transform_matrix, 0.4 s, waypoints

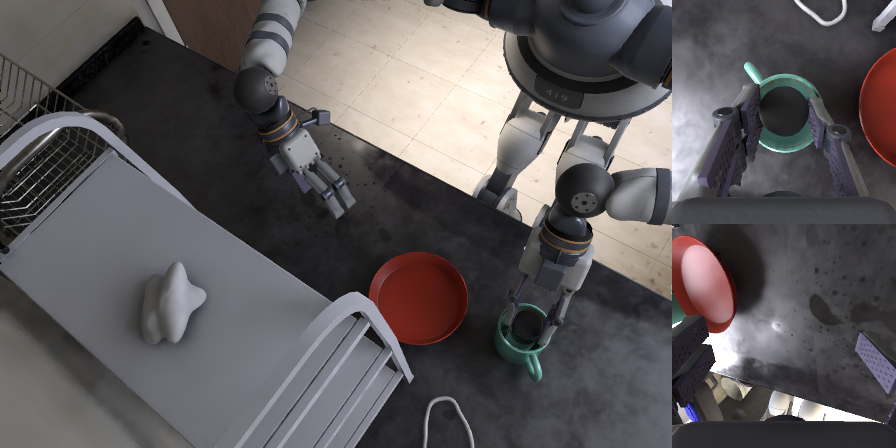R 507 -221 880, 8 48 -88, -16 -86 -48, 120. L 503 166 870, 49 9 -87, 18 -98 0, 41. Camera 819 188 1709, -30 -38 -87, -60 79 -14
right matrix: 0.984 -0.155 0.083 0.507 -0.176 -0.862 0.476 -0.221 -0.003 -0.483 -0.876 0.880; gripper: 0.120
left matrix: 0.852 0.176 0.492 0.503 0.154 -0.984 0.086 0.166 0.500 0.002 -0.866 0.870; gripper: 0.041

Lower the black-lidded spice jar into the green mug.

right matrix: 0.984 -0.155 0.082 0.507 -0.176 -0.862 0.476 -0.221 -0.003 -0.483 -0.876 0.880
left matrix: 0.854 0.175 0.491 0.503 0.153 -0.985 0.085 0.166 0.498 0.002 -0.867 0.870; gripper: 0.064
